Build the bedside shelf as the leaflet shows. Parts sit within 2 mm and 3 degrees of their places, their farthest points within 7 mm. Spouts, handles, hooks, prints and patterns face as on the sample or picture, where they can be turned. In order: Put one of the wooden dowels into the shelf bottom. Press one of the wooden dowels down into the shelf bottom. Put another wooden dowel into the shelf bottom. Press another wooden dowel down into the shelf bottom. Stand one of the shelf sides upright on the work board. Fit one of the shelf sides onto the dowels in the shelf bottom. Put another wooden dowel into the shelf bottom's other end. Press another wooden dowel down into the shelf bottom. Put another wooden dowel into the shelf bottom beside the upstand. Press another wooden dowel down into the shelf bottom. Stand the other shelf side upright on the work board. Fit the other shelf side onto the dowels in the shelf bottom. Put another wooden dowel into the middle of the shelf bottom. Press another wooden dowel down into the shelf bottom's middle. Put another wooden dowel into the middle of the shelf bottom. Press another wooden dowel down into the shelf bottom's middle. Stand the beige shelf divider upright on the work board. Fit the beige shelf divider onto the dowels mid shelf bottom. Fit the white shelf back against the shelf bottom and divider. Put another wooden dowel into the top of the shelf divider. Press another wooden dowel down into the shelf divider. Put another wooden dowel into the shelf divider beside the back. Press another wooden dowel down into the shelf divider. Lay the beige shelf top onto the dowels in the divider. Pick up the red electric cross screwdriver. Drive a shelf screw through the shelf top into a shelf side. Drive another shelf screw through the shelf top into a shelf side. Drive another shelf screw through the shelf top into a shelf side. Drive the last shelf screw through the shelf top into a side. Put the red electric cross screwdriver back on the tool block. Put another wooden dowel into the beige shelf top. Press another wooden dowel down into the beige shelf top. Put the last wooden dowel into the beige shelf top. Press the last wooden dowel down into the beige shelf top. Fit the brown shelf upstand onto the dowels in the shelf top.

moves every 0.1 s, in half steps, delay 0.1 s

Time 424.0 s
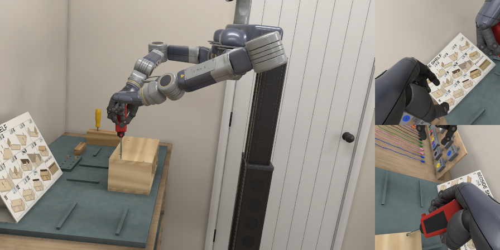C514 R445592585496600494449493414025t488525618i527558623m508574626r487567622l472564610e466531688 L445579539460591514585542467022t515479624i515427625m507457574r490460566l479461559e549511490

R505530511
hold
R505530511
hold
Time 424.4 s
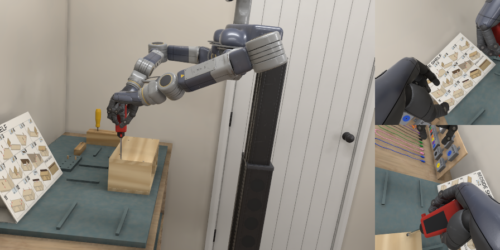C514 R445593585496600494449493414025t488525618i527558623m508574625r487567622l472564610e466531688 L445579539460591514585542467022t515479624i515427625m507457574r490460566l479461559e549511490

R505530511
hold
R503530510
hold
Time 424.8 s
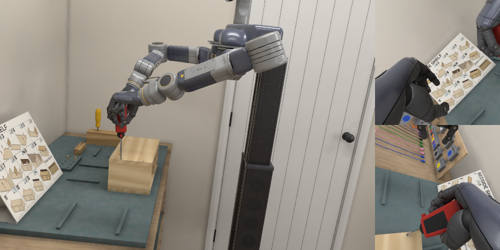C514 R445593584496600494449493414025t488525618i527558623m508574625r487567622l472564610e466531688 L445579539460591514585542467022t515479624i515427625m507457574r490460566l479461559e549511490

R505530511
hold
R505530511
hold
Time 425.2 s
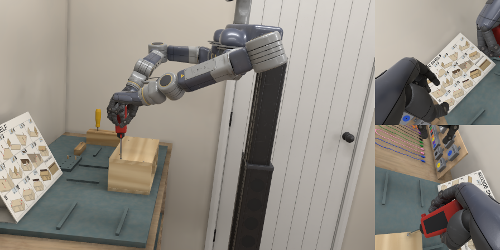C514 R445593584496600494449493414025t488525618i527557623m508574625r487567622l472564610e466531688 L445579539460591514585542467022t515479624i515427625m507457574r490460566l479461559e549511490

hold
R503530510
hold
R505530513
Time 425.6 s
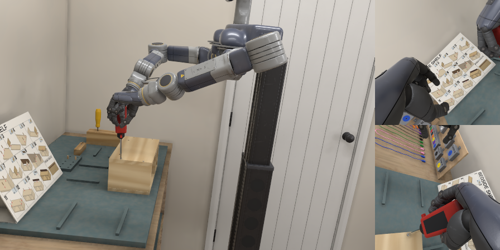C514 R445594584496600494449493414025t488525618i527557623m508574625r487567622l472564610e466532688 L445579539460591514585542467022t515479624i515427625m507457574r490460566l479461559e549511490

R505530513
hold
R503530510
R503530510
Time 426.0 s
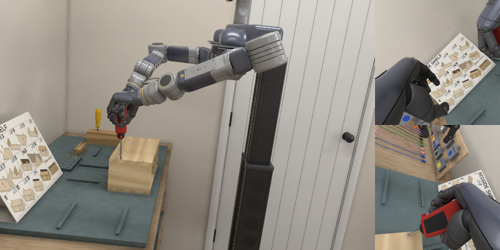C514 R445594584496600494449493414025t488525618i527557623m508574625r487567622l472564610e466532688 L445579539460591514585542467022t515479624i515427625m507457574r490460566l479461559e549511490

R505530511
hold
R505532511
hold
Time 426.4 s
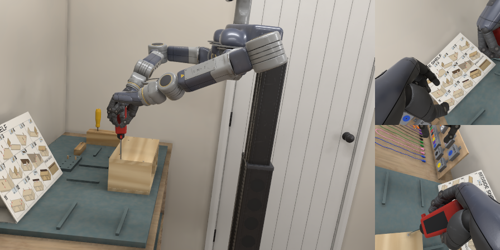C514 R445594584496600494449493414025t487526618i527557623m508574625r487567622l472564610e466532688 L445579539460591514585542467022t515479624i515427625m507457574r490460566l479461559e549511490

R503530512
hold
R503532512
hold
